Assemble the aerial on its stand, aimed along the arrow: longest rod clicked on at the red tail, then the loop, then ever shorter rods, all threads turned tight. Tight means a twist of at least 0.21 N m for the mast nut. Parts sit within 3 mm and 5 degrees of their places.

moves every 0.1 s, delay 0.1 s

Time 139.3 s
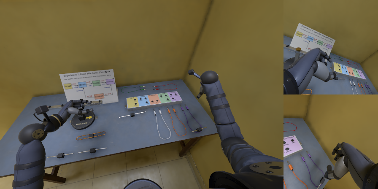C545 R597621371500600500579500561025t516519607i516574607m506544574r490541566l478539559e595611286 L432607336578544544548502412019t515479624i516433624m506456573r490460566l479461559e414627224 E488545

L528538521497503509500t499507502i499487503m500500502r500500501l500500501
L528538521497503508500
L528538522496504508500t499509502
L529538522496504509500
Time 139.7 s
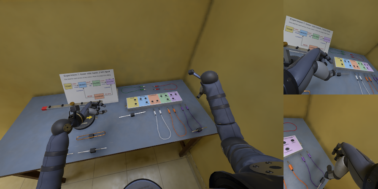C545 R597621371500600500579500561025t516519607i516574607m506544574r490541566l478539559e595611287 L445625345574556536542503409016t515475624i516431625m506457574r490460566l479461559e420629231 E488545

L529538522497504509500e506498521
L528539521497504509500e502496522
L527539521496503508500e501494525
L528538522496503508500e501492529
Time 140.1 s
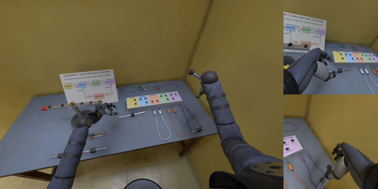C545 R597621371500600500579500561025t516519607i516574607m506544574r490541566l478539559e595611286 L459645356567569527535503406021t515478625i515428626m506457574r490460566l479461560e424627243 E488545

L528538522496504509500e499489533
L527537521497504508500e504489533
L524534519497503507500e515491529
L520527515497502506500e519494523
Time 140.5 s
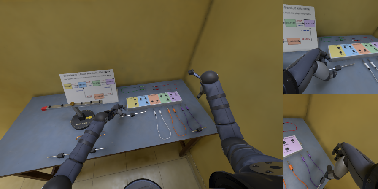C545 R597621371500600500579500561025t516519607i516574607m506544574r490541566l478539559e595611286 L470661365560577520529501404021t515478625i515428626m506457574r490460566l479461560e424624254 E488545

L515519510498502505500e516495517
L508510505
L502503502
L500501500
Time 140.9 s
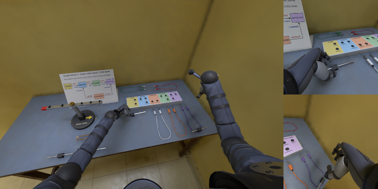C545 R597621371499600500579500561025t516519607i516574607m506544574r490541566l478539559e594611286 L476670370555582515526500403021t515478625i515428626m506457574r490460566l479461560e431621263 E488545

hold
L500500500
hold
hold
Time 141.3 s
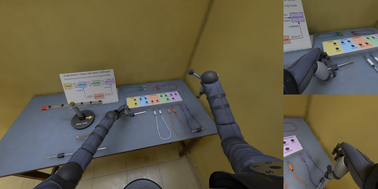C545 R597621371499600500579500561025t516519607i516574607m506544574r490541566l478539559e595611286 L476670370555582515526500404021t515478625i515428626m506457574r490460566l479461560e431621263 E488545

hold
L503506503
L506513506
L506517506
L505518505500501501500
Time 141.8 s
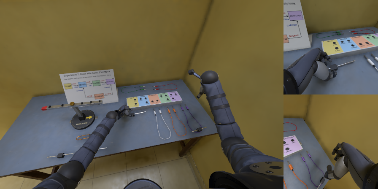C545 R597621371500600500579500561025t516519607i516574607m506544574r490541566l478539559e595611287 L478674372556582515526500404021t515478625i515428626m506457574r490460566l479461560e434620266 E488545

L503518503
L500515501
L499509499
hold
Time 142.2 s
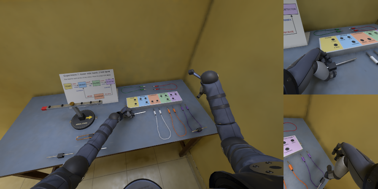C545 R597621371499600500579500561025t516519607i516574607m506544574r490541566l478539559e595611286 L479681372555582515525500403021t515478625i515428626m506457574r490460566l479461560e436619268 E488545

hold
Lt500494500i499505500
Li499506500
Lt500494500i500506500
Lt500495500i500507500
